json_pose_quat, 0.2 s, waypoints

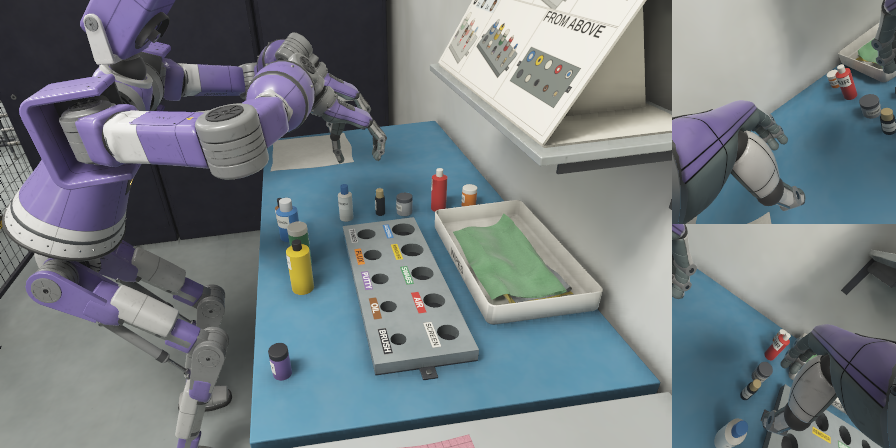R 567 -83 167, 6 0 -100, 100 -1 6, 63, tips 15 8 124, 21 86 125, 4 85 125, -13 86 122. L 569 102 167, 5 0 -100, -100 1 -5, 62, tips 15 -8 124, 21 -85 125, 4 -85 125, -13 -86 122. Base. Camera 439 -1067 597, 6 85 -52, 99 -11 -8
{"right": {"position": [0.567, -0.083, 0.167], "rotation": [0.023, 0.711, 0.703, 0.022], "gripper": 0.063, "thumb": [0.015, 0.008, 0.124], "index": [0.021, 0.086, 0.125], "middle": [0.004, 0.085, 0.125], "ring": [-0.013, 0.086, 0.122]}, "left": {"position": [0.569, 0.102, 0.167], "rotation": [0.017, -0.703, 0.711, -0.017], "gripper": 0.062, "thumb": [0.015, -0.008, 0.124], "index": [0.021, -0.085, 0.125], "middle": [0.004, -0.085, 0.125], "ring": [-0.013, -0.086, 0.122]}, "base": [0.000, 0.000, 0.000]}

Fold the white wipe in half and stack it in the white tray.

{"right": {"position": [0.568, -0.084, 0.167], "rotation": [0.027, 0.711, 0.702, 0.026], "middle": [0.004, 0.086, 0.125]}, "left": {"position": [0.569, 0.103, 0.167], "rotation": [0.022, -0.703, 0.711, -0.020], "middle": [0.004, -0.086, 0.126]}, "base": [-0.024, 0.070, 0.000]}
